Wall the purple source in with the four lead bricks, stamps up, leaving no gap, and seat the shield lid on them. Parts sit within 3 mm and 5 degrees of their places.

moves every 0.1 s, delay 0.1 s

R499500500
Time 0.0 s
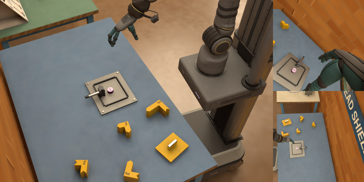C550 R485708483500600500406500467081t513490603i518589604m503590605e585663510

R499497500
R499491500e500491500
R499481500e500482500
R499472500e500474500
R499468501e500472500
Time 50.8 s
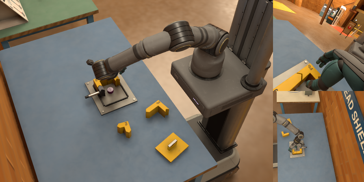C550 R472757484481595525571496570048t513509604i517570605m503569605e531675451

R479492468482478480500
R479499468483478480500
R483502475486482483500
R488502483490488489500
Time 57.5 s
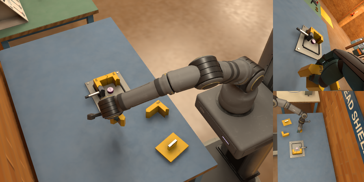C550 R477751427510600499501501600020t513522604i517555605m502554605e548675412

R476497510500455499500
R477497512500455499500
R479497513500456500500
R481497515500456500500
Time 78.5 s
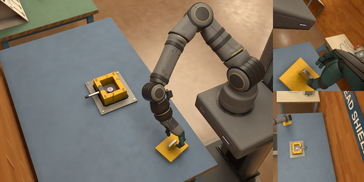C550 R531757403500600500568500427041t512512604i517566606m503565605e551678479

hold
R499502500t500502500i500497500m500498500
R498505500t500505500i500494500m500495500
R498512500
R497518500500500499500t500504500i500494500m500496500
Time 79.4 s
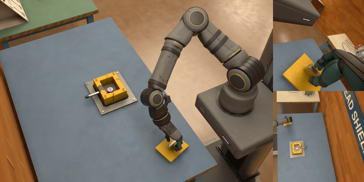C550 R530765403501600500568499427024t513519604i517555606m503558605e548681478

Rt500504500i500494500m500496500
Rt500505500i500494499m500496500
Rt500505500i500493499m500496500
Rt500505500i500499499m500496500
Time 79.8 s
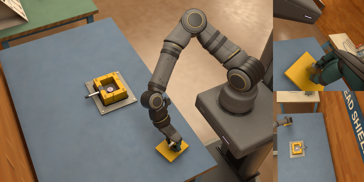C550 R530768403501600500568499427014t513524605i517549606m503553605e546683478

Rt500505500i500499500m500496500
Rt500501500m500495500
Rm500495500
Rt500508498i500494498m500498499
Rt502522492i499486494m500495497
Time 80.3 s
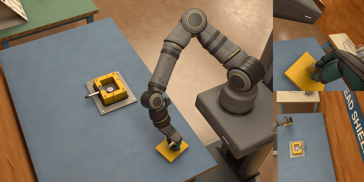C550 R530768403501600500568499427010t513527605i518549606m503549606e546683478

Rt504532484i499479489m501491494
Rt504533482i499478488m501489494
Ri499477488
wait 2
R500498500
R499495500
R498488502500501500500
R494479506500504500500
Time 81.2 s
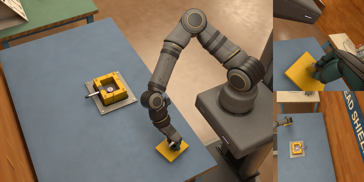C550 R530768403501600500568499427006t513530604i518548605m504549605e547683478

R486468516500512500500
R476458527499521500500
R465457540499530500500
R457461549499536500500
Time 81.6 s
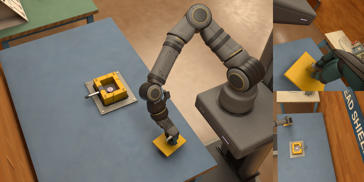C550 R526760407501600500560499420006t513530604i518548605m504549605e552679481

R453472555499540500500
R451481556499541500500
R451489557499542500500
R450494557500542501500
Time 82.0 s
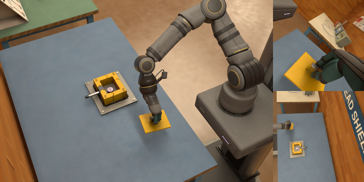C550 R512750424500600498520498402006t513530604i518548605m504549605e565674488

R450497557500542501500
R450498556500542501500
R450498556500542501500
R450498556500542501500
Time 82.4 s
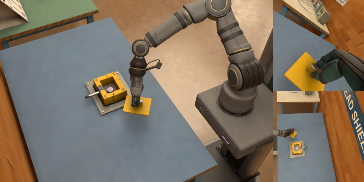C550 R495750443499600497473497404006t513530604i518548605m504549605e569673490

R450498556500542501500t505532483m500488493
R451499555500542502500
R456500550500538502500
R462500542501532502500
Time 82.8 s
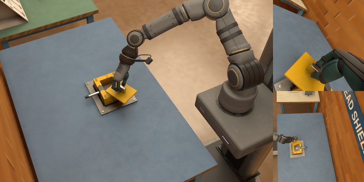C550 R479751462498600498431497428006t513530604i518548605m503549605e567673489

R473498529501523501500
R483497517501514501500
R492496507
hold
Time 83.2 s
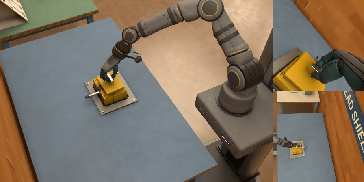C550 R468752474496600499412496452006t513530604i518548605m503548605e563674486

hold
hold
hold
hold
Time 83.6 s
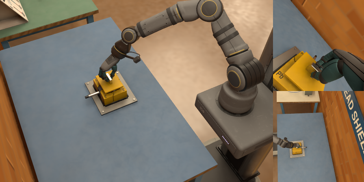C550 R467752474496600499411496454006t513530604i518548605m503548605e562674486

R501495499
hold
R502495499500501500500
R501495499
hold
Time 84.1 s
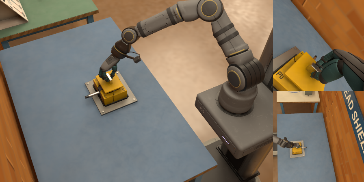C550 R467752474496600499411496454006t513530604i518548605m503548605e563673486

hold
R500497500499500499500
R500498500
R500501500497500497500
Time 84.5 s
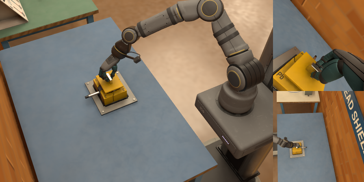C550 R467752474496600499411496454006t513530604i518548605m503548605e563673485

R499503500496500496500
R499504501
R499504500498501498500
R500504500
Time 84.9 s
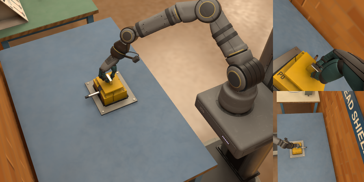C550 R467754474500600495411498454006t513530604i518548605m503548605e561676486

R501504500
R501503500500500500500
R500501500
hold
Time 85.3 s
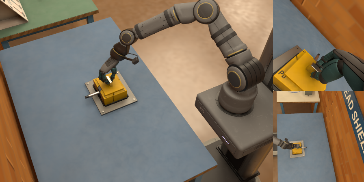C550 R467756474500600495411498455006t513530604i518548605m503548605e560677487

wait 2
R500502500t502517493i499488495m501494497
R500501500t499500500i500499500m500499500
Rt500499500i500501500m500501500
R501500500t500499500i500502500m499502500
